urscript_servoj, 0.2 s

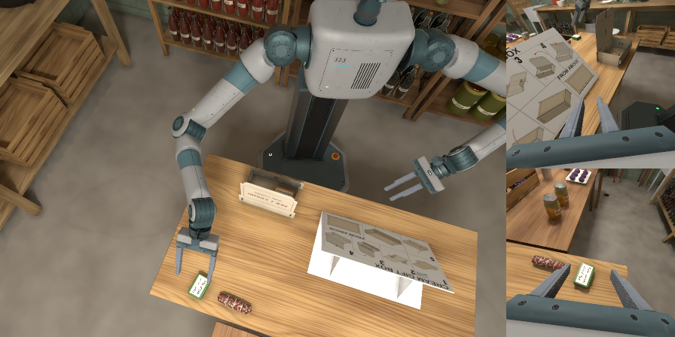R joints 28 48 -22 95 -148 70 33, 725 -501 130, 63 -15 -77, -22 -98 1, 96. L joints 24 75 -55 133 -102 31 -26, 418 203 145, 26 -72 -64, -94 -34 0, 30. Torso joints 799. Base. Camera 873 -321 1305, -42 1 -91, -2 100 2
servoj([0.4958, 0.8319, -0.3900, 1.6566, -2.5793, 1.2192, 0.5754]) # right
rq_move(63) # right
servoj([0.4213, 1.3024, -0.9680, 2.3237, -1.7746, 0.5438, -0.4550]) # left
rq_move(196) # left
set_torso([0.799])
set_base([0.000, 0.000, 0.0000])

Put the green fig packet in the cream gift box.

servoj([0.4785, 0.7618, -0.4158, 1.5732, -2.6721, 1.1598, 0.6123]) # right
servoj([0.4218, 1.3020, -0.9680, 2.3228, -1.7731, 0.5441, -0.4562]) # left
set_base([0.000, 0.000, 0.0003])
